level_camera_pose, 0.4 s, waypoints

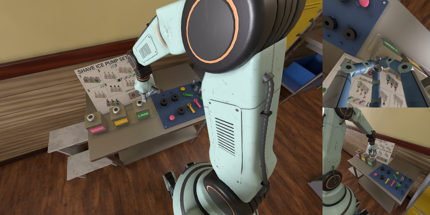R -82 527 417, -2 100 8, -90 1 -44, 14, tips 0 -12 145, 14 8 146, -15 8 147. Base. Head -21 57. Camera 703, 0 84 55, 100 0 0
R480632354498600508410501456014t500500500i500500500m500500500 B500500500 E500500

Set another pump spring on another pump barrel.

R442627342496599513410502456000t500515491i475491485m525486483
